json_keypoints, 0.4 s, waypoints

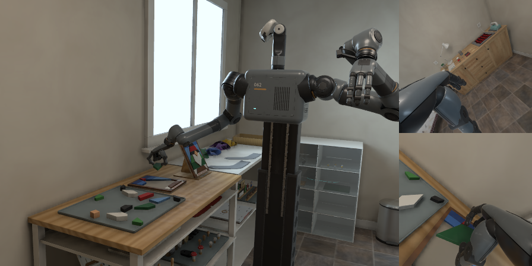R 129 -628 127, 2 0 -100, 10 -99 0, 23, tips 17 19 108, 26 73 109, 6 45 65, -13 41 58. L 479 371 558, 0 0 -100, -100 0 0, 96, tips 17 13 122, 29 -106 123, 6 -107 125, -18 -107 121. Base. Camera 1663 438 603, -87 -46 -15, -47 88 3
{"right": {"points": [127.5, -628.6, 247.2, 127.2, -606.8, 127.3, 131.5, -649.9, 127.2], "thumb": [17.4, 19.0, 107.7], "index": [26.4, 73.0, 108.6], "middle": [5.6, 44.6, 64.8], "ring": [-13.4, 41.3, 58.4]}, "left": {"points": [479.3, 370.7, 677.9, 421.3, 370.7, 557.9, 537.3, 370.7, 557.8], "thumb": [16.9, 12.7, 121.9], "index": [29.1, -106.0, 123.5], "middle": [5.6, -106.9, 124.6], "ring": [-18.0, -107.0, 121.0]}, "base": [0.0, 0.0, 0.000]}

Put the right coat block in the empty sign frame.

{"right": {"points": [49.5, -601.6, 188.5, 51.1, -587.6, 68.5, 50.2, -615.6, 68.6], "thumb": [18.1, 22.8, 106.8], "index": [26.4, 69.4, 107.5], "middle": [5.6, 44.1, 65.4], "ring": [-13.2, 41.1, 58.0]}, "left": {"points": [479.6, 370.9, 677.6, 421.5, 370.8, 557.6, 537.5, 370.8, 557.6]}}
